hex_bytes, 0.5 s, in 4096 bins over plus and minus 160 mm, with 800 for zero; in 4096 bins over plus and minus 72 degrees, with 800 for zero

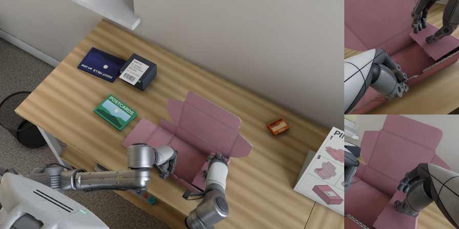R 163 1232 489, -10 88 46, 39 -39 84, 29, tips 16 31 132, 24 75 134, 6 78 134, -12 77 131. L 26 1271 491, 10 97 -22, -59 -12 -80, 0, tips 16 -35 133, 24 -48 133, 6 -48 131, -12 -48 130. Base. Camera 1323, 2 87 50, 100 -3 0

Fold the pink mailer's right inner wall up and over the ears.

7ED7BA886B826AD58EACD7F270685880A87E8308008208208008008008027FC802800800800FFF800800800800800800800800800800800800800800800
